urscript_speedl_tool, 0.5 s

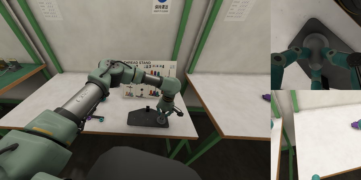R 565 234 217, 27 34 90, 78 47 -42, 142, tips 0 -82 147, 71 41 147, -71 41 147. L 168 523 367, 0 100 0, -42 0 -91, 21, tips 0 18 147, 15 -9 146, -17 -9 146. Base. Head 15 40. Camera 590, 0 65 76, 100 0 0

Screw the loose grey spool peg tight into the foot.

speedl(in_tool([0.000, 0.000, -0.001, 0.00, 0.00, 0.00]), a=5) # right
rq_move(0) # right
set_thumb([0.000, 0.000, 0.000]) # right
set_index([0.000, 0.000, 0.000]) # right
set_middle([0.000, 0.000, 0.000]) # right
speedl(in_tool([0.000, 0.000, 0.001, 0.01, -0.01, 2.03]), a=5) # left
rq_move(244) # left
set_thumb([0.000, 0.000, 0.000]) # left
set_index([0.000, 0.000, 0.000]) # left
set_middle([0.000, 0.000, 0.000]) # left
set_base([0.000, 0.000, 0.000])
set_head([0.00, 0.00])
